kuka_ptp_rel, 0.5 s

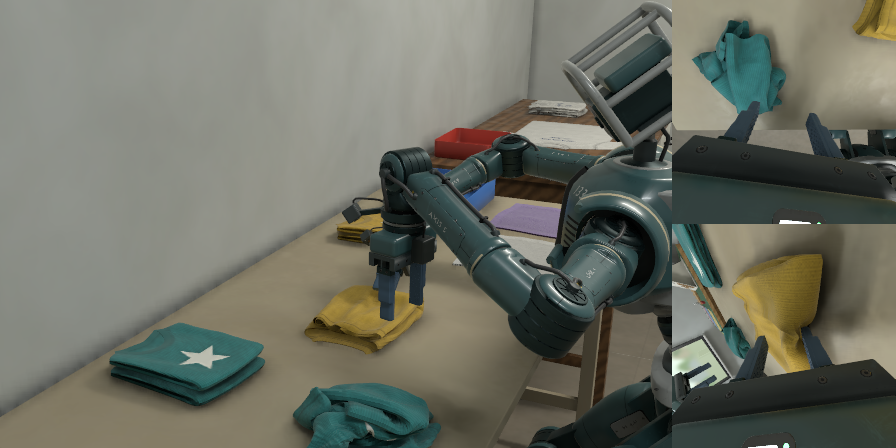R joints 93 24 -106 89 -49 34 40, 484 76 40, -1 77 -64, -1 -64 -77, 47. L joints 112 89 -83 116 104 -116 16, 314 421 178, 0 0 -100, -24 -97 0, 66. Torso joints 245. Base. Camera -97 1527 676, 41 -86 -30, -90 -43 0

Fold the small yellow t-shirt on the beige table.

R: PTP_REL {A1 -0.53, A2 0.12, A3 -0.05, A4 -0.16, A5 -0.15, A6 -0.05, A7 -0.52}
R: GRIP(32.2)
